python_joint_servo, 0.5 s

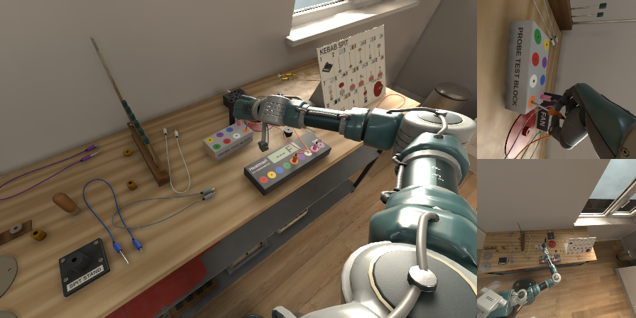R joints 65 69 -81 93 32 -29 -5, 651 -397 102, 54 -55 -64, 71 70 -1, 1, tips 18 35 107, 18 57 109, 6 46 62, -10 43 55, -22 42 50. Torso joints 637. Base. Camera 120 -45 595, 56 -33 -76, -51 -86 0
arm.servo_j([1.136, 1.212, -1.413, 1.624, 0.550, -0.501, -0.085])
arm.gripper.move(0.001)
arm.move_thumb(0.018, 0.035, 0.107)
arm.move_index(0.018, 0.057, 0.109)
arm.move_middle(0.006, 0.046, 0.062)
arm.move_ring(-0.010, 0.043, 0.055)
arm.move_little(-0.022, 0.042, 0.050)
torso.move(0.637)
base.move(0.000, 0.000, 0.000)

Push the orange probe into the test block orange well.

arm.servo_j([1.131, 1.209, -1.410, 1.622, 0.544, -0.501, -0.082])
arm.gripper.move(0.000)
arm.move_thumb(0.018, 0.045, 0.101)
arm.move_index(0.020, 0.048, 0.103)
arm.move_middle(0.006, 0.045, 0.063)
arm.move_ring(-0.010, 0.043, 0.056)
